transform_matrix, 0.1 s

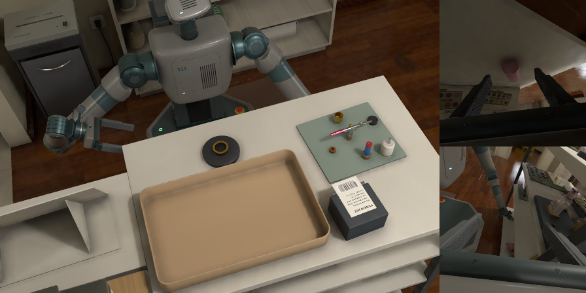R 346 -300 755, 13 89 -44, 97 -4 22, 128. L 561 382 116, 59 49 -64, -64 77 0, 90. Base. Camera 1557 -156 2189, -60 9 -80, 24 97 -8
right matrix: -0.183 0.974 0.134 0.346 0.455 -0.037 0.890 -0.300 0.871 0.224 -0.436 0.755; gripper: 0.128
left matrix: -0.498 -0.638 0.588 0.561 -0.409 0.770 0.489 0.382 -0.765 0.003 -0.644 0.116; gripper: 0.090
base: 0.000 0.000 0.000

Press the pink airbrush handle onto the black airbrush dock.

left matrix: -0.492 -0.650 0.580 0.580 -0.416 0.760 0.499 0.395 -0.765 0.004 -0.644 0.098
